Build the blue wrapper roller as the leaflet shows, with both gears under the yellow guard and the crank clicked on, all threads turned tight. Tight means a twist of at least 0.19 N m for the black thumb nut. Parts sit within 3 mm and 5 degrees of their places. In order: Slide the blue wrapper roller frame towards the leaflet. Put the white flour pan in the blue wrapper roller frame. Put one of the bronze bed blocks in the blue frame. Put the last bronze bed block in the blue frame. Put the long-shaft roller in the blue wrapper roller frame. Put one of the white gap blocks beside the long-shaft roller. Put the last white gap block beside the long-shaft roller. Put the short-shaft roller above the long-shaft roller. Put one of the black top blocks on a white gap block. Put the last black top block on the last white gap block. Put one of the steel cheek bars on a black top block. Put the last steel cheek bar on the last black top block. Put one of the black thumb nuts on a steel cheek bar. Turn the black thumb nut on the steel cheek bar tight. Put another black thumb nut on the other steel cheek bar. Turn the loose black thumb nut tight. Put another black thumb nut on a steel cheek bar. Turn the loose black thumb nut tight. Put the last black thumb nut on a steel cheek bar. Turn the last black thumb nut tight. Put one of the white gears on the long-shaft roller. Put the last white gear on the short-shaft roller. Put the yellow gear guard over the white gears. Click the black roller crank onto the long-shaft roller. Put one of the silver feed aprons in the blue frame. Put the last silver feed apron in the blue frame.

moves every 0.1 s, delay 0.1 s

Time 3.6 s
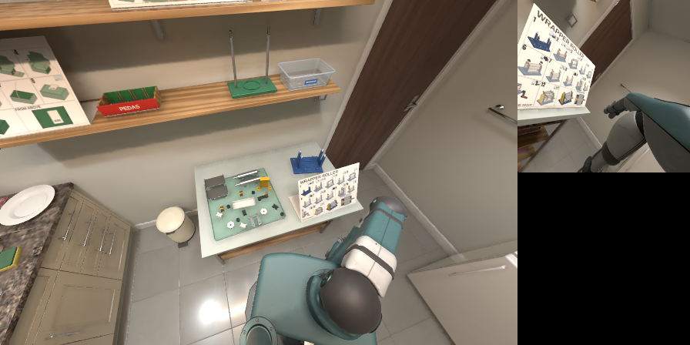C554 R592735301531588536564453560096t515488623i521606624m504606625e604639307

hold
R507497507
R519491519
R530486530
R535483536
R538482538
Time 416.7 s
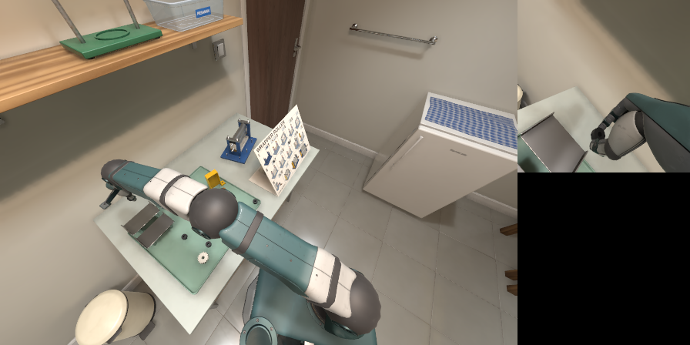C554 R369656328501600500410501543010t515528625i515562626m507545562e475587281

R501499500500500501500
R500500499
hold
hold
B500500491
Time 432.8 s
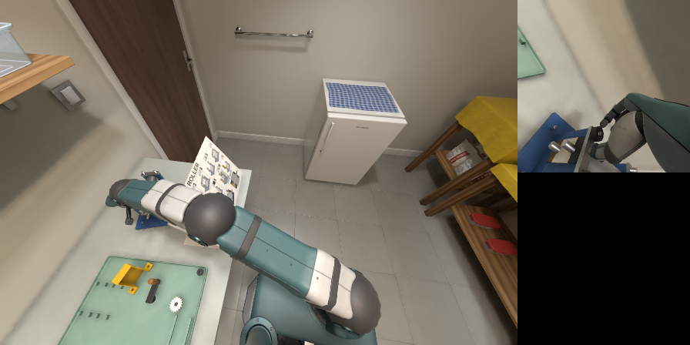C554 R367666325495594534400495500020t515522624i515571625m507544574e474586278

R501501497513487499500
R501501498511489499500
R501501499509491499500
R501500499506495499500
hold
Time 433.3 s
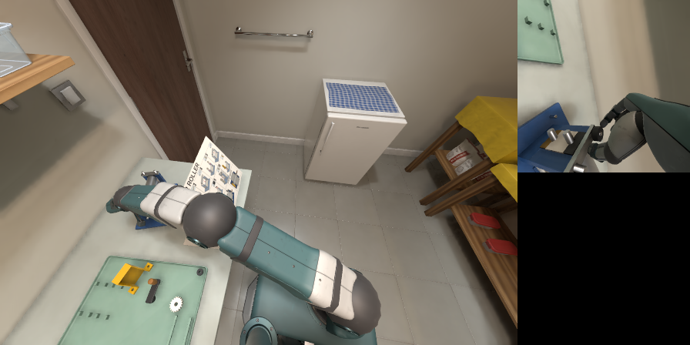C554 R367666324488585552402499478020t515522624i515571625m507544574e475583276

R500499500500500500500
hold
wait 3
Rt500510500i500490500
Rt501510498i501491498
Rt500503500i500497500
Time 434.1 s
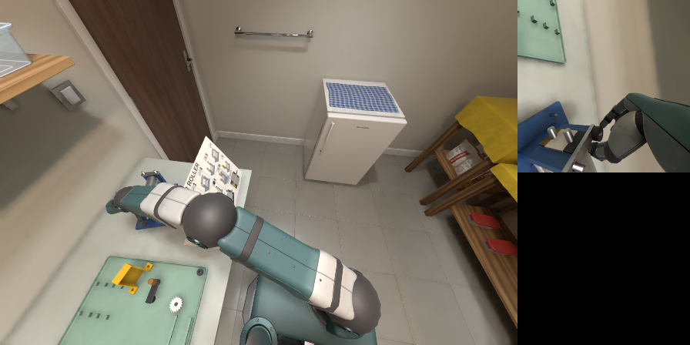C554 R367666324487584553403500477014t515526624i515567625m507544574e475583276

Rt500500501
Rt501515496i502484496m500500499
Rt503532487i505468487m500500497
Rt506541479i508460478
Rt505539479m500500497
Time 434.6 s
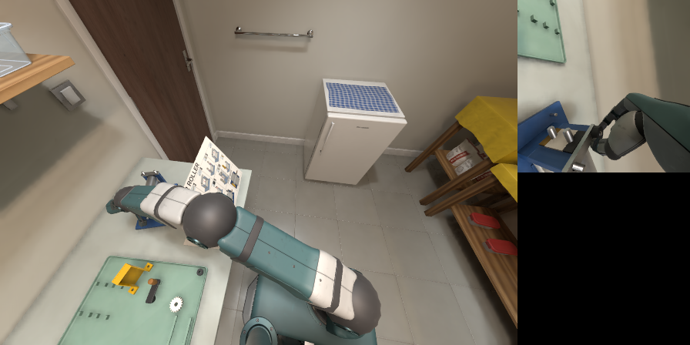C554 R367666324487584553403500477007t515531624i516564625m507544572e475583276

R500500499497502499500t505539480i507460478m500500497
R500499500493506498500t506537481i508462479m500500497
R499498501485514498500t506534483i507464482m500500497
R499498503476524498500t505531486i506468485m500500497
R499498504470533501500t505528488i505471487m500500497
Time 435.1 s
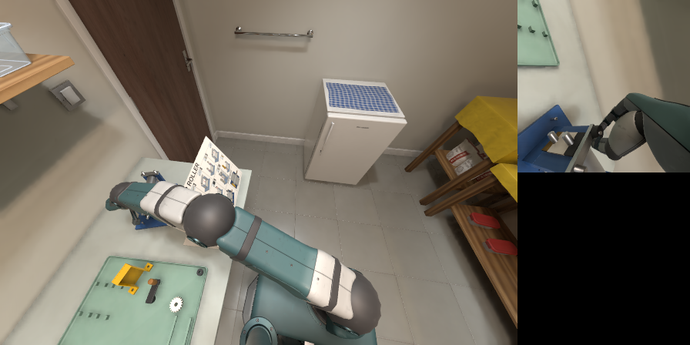C554 R366666325495591541400499491006t514532623i515563625m507544567e474585277

R500499504468540505500t505525490i504474489m500500497
R501499504471538507500t506523491i504477490m500500497
R501500502479530507500t508521492i501478491m500501498
R501500500487519505500t511524491i498475489
R501499499494509503500t513527489i501472487
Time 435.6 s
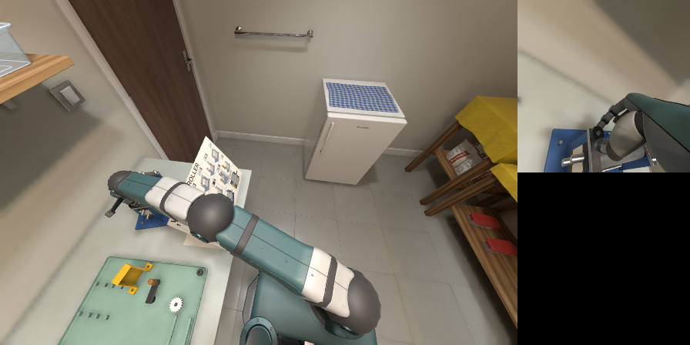C554 R367666325497600496412500548005t509533623i519562625m507544563e473592281

Ri503473488
Rt511526489i505475489
Rt509525490i504477490
R500500499t508524491i504477491
hold
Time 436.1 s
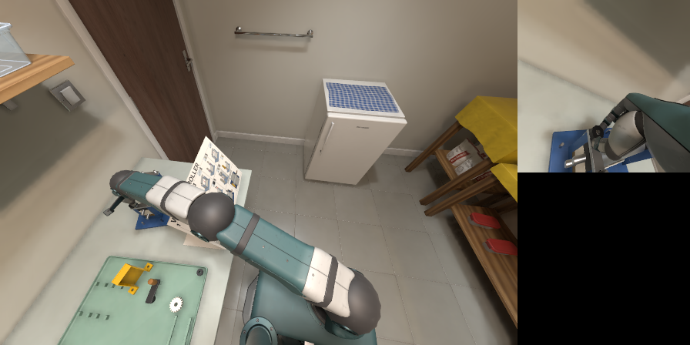C554 R367666326496600493415500552006t514532623i515562624m507545563e473591281

hold
hold
Rt503515495i502486495
R498499497t500503499i500498499
Rt500498500i500502500
Rt501496500i500503500
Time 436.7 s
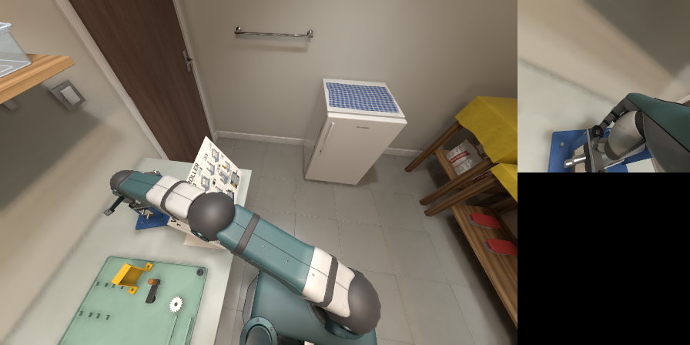C554 R367666326495600493415500552008t515531624i515563625m507545563e473591281

R499500498500499500500t501493500i500506500m500500502
R499500498501498499500t501493500i500507500m500500504
R499500499505493497500m500498507
R499500498509485496500t500498501i500501501m499499508
R500500496518474494500t500500501
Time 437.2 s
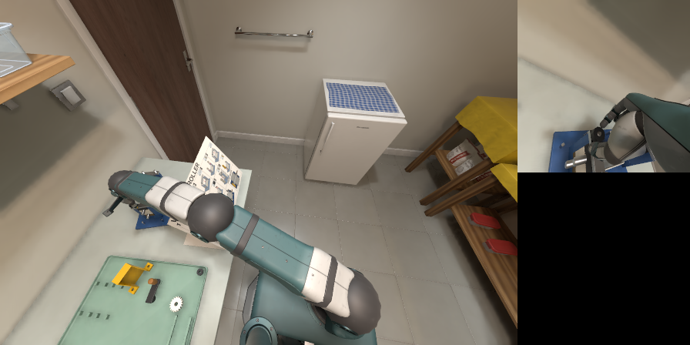C554 R366666325497600495412500548019t515523624i515571625m507544567e473592281

R500500495526464493500m500500504
R501501494531461495500i500499500m500500502
R502502494531465498500
R503501495525474501500
R502501497518483502500
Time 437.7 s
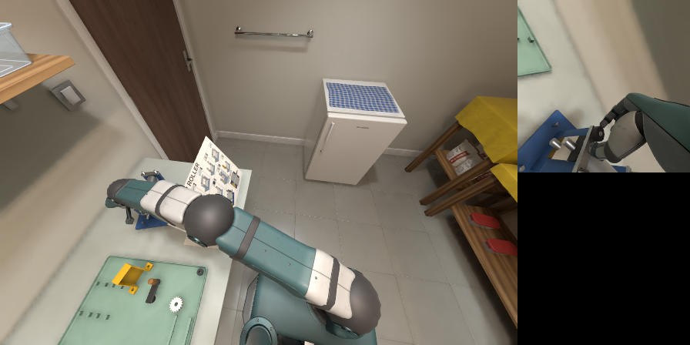C554 R367666325496592539400499492019t515523625i515570626m506543573e474586278

R501500499510491501500
Rm500500501
hold
hold
Rt500506500i500494500
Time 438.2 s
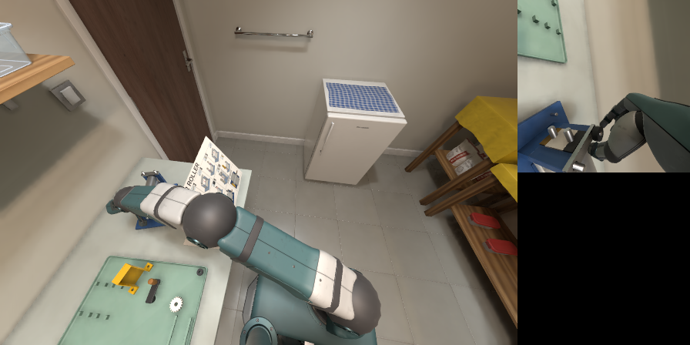C554 R367666324487584553403500476019t515523625i515570626m506543574e475583276

hold
Rt500506500i500494500
Rt500505500i500499500
Rt501509497i502489497m500500499
Rt502517494i503480493m500500497
R500500500497503500500t501514495i502483494
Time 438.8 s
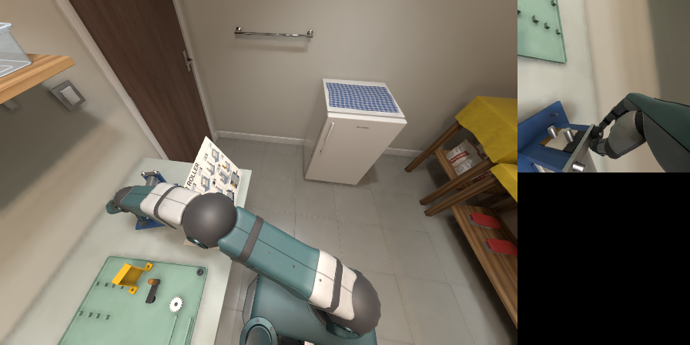C554 R367666324487584553403500476010t515530625i515566626m506543574e475583276

R500499500492507499500t501515495i502483494m500500497
R499498502485514498500t502520493i503479492m500500497
R498497504476524498500t504525491i505474490m500500497
R499497505470533501500t504527490i505473489m500500497
R500498505468540505500t505529488i504472487m500500497
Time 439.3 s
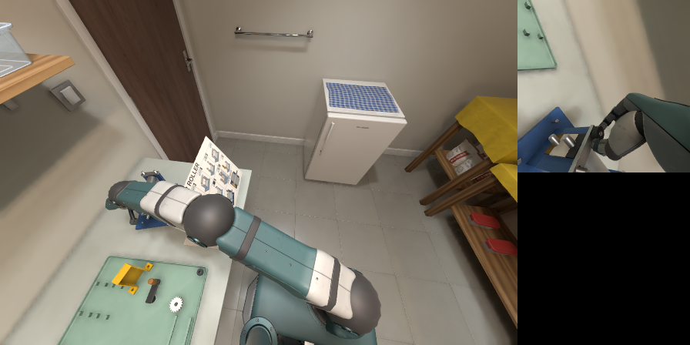C554 R366666325498593536400500496008t514531624i516563625m506543569e473588278

R501499504472538507500t507533485i502469485m500500497
R502499504480530507500i504469485m500500497
R502499503488519506500t511529488i503472488m500500497
Rt510522492i502479492m500500497
Rt509517495i502484495m500501498
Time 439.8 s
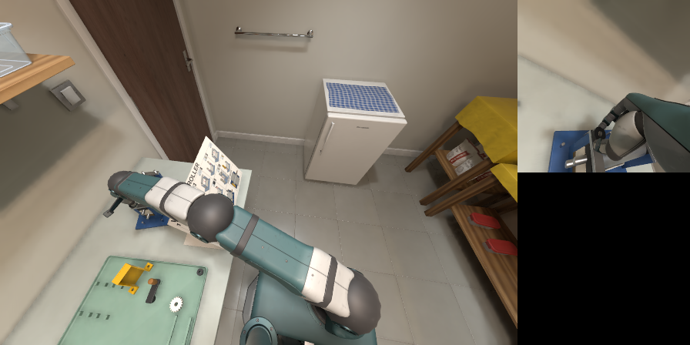C554 R366666325496600494414500551006t511531624i516562625m507543565e473591281

R500499501500500500500t508517494
Ri503483494m500502499
Rt506519494
Rt505520493
Rt502510497i501491497
Rt500501500i499500500m500499500
Rt500498500i500502500
Rt500496500i500504500
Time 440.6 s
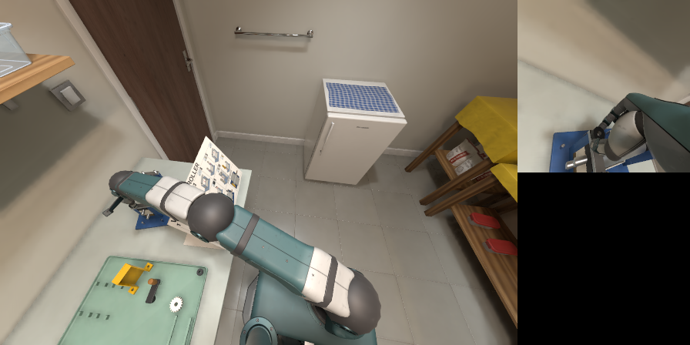C554 R366666325495600493415500552010t515529624i515563625m507545562e473591281

Rt501495500i500506500m500499503
R501500500500499499500t501495500i500506500m500499506
R500500499503495498500t501497500i500504500m500500507
R500500498507490497500t500499500m500500506
R499500497513480495500m500500506
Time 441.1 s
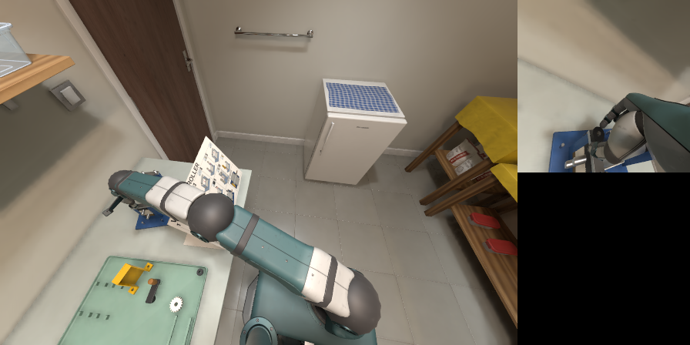C554 R366666325497600494413500550019t515523624i515570625m507544567e473592281

R499500495522468493500
R500501494529462493500
R502501494532462497500m500500502
R503501495529469500500
R503501496522478501500
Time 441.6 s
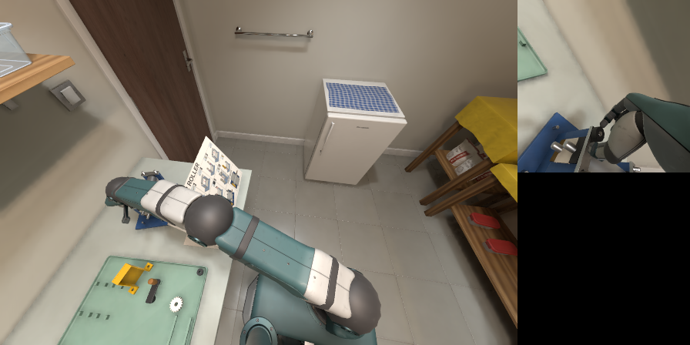C554 R366666325498594534400499498019t515523624i515571625m507543573e473587278

R502501498513488501500
R501501499506495501500
hold
hold
hold
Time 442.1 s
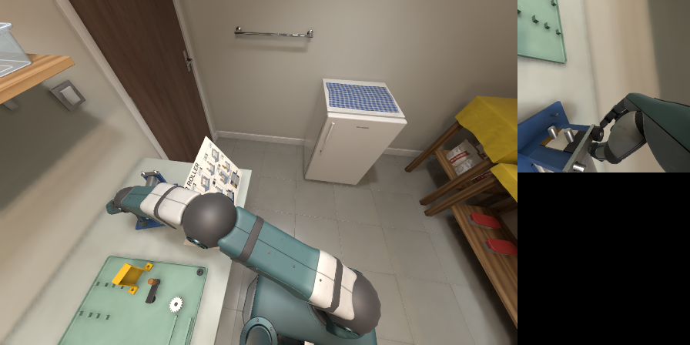C554 R367666324487584553403500476019t515523624i515571625m507543574e475583276

Rt500504500i500491500
hold
Rt500504500i500496500
Rt500504500i500501500
Ri500501500
Rt500504500
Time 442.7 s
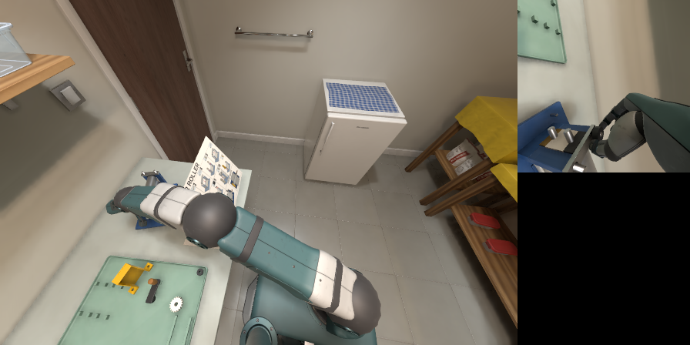C554 R367666324487584553403500476011t515528624i515566625m507543574e475583276

Rt500501500i500499500
Rt501515496i502483495m500500498
Rt503530487i505468486m500500497
Rt505539480i508461479m500500497
R500499501497502499500t504536482i507464481m500500497
R499498501492506498500t504534484i506465482m500500497
R498498503485514498500t503532485i506467484m500500497
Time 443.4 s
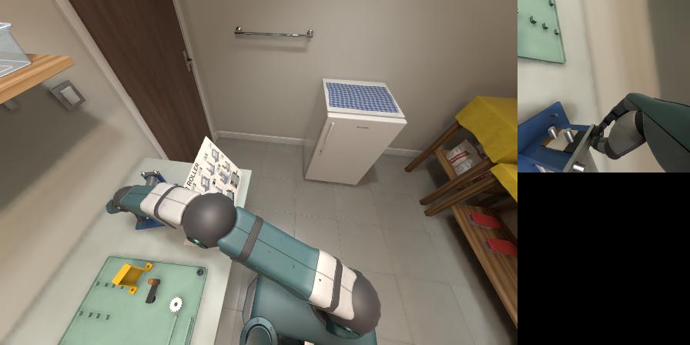C554 R367666324489586551402500479006t516532624i515563625m507544571e475583276

R498497505476524499500t503529487i506470486m500500497
R498497506470533501500t503525490i505475490m500500497
R499498507468540505500t503522492i504478492m500500497
R501498507472538507500t503520493i503481493m500500497
R502499505479531508500t504519494i503483494m500500497
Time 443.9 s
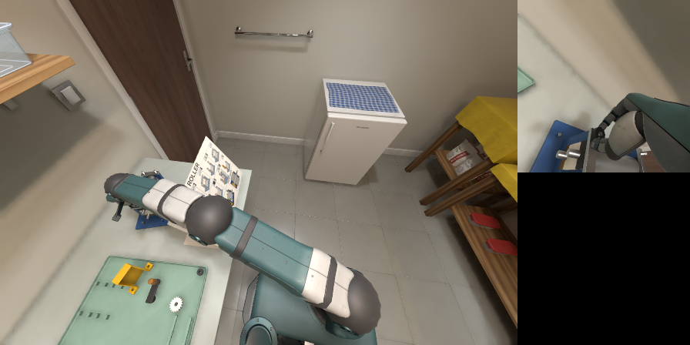C554 R366666325502600508405500531007t513531624i516562625m507544566e472592280

R502499504488519506500t506518494i502484494
R501499502495509503500i502484495m500501498
Rt506520493i502483494
R501499501t507523492i503480493
Rt507524491i503480492
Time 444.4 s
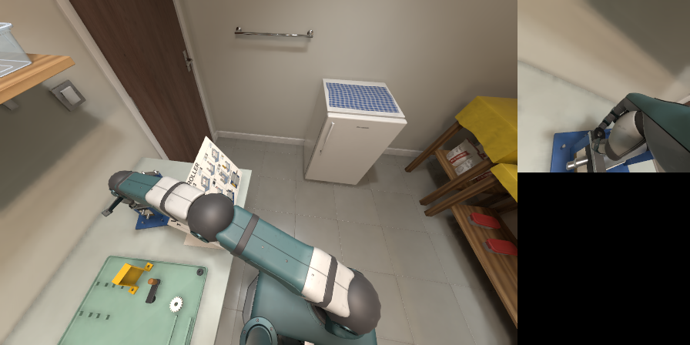C554 R366666325496600492415500552008t513530624i516562625m507545563e473592281

hold
R500499501500500500500t503512497i501490497
Rt499500500i501500500
R501499501t499498500i501503500
Rt499497500i500505500
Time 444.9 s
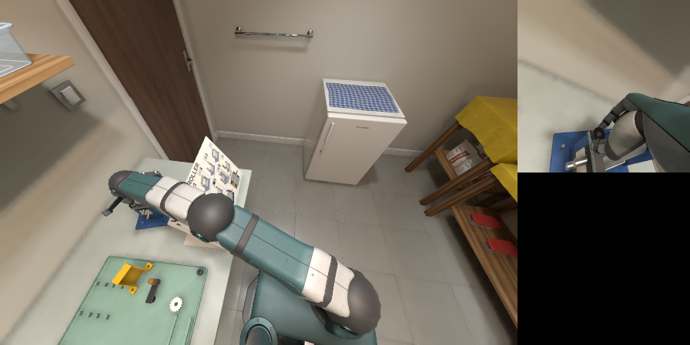C554 R366666325496600493415500552010t513528624i516563625m507545563e473592281

R501500500500499500500t500495499i499506500m500499503
R500500500501499500500t501495500m500499506
R500500499503495498500t502497500
R500500498506490496500m499500506
R499500497513480494500i500501500m499500506
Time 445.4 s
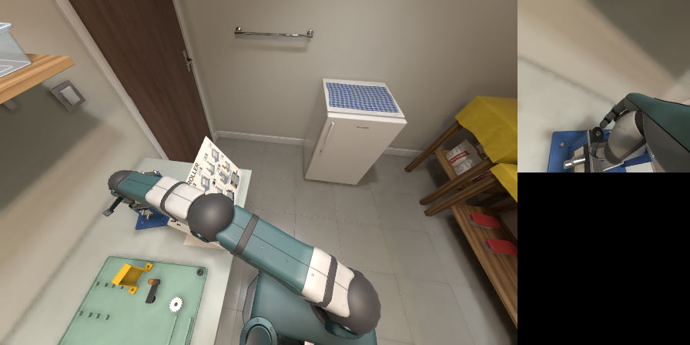C554 R366666325498600495412500548018t514523624i515569625m507544568e473592281

R499500496522468493500m500500502
R500500494529462494500m500500502
R502501494532462497500m500500502
R503501495529469500500
R502501496522478502500
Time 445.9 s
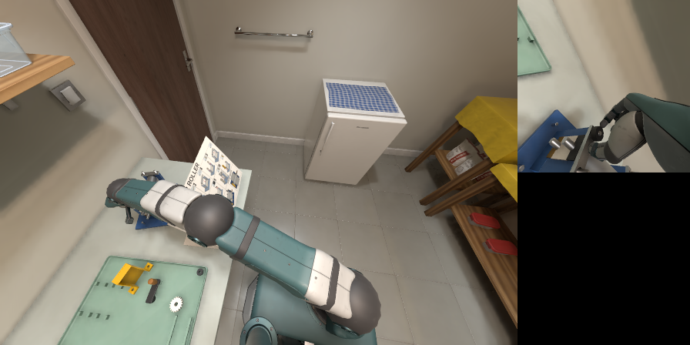C554 R366666325496592539400499492019t515523624i515571625m506543573e473588278

R501501497514488502500
R501501499506495501500
hold
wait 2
Rt500505500i500491500
hold
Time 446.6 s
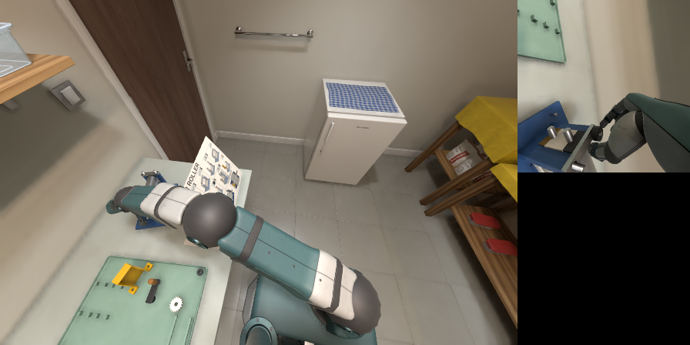C554 R367666324487584553403500476019t515523624i515571625m506543574e475583276

Ri500496500
Rt500504500i500501500
hold
Rt500504500
Rt501507498i501491498
Rt503523492i504475491m500500497
Rt505536482i507462481
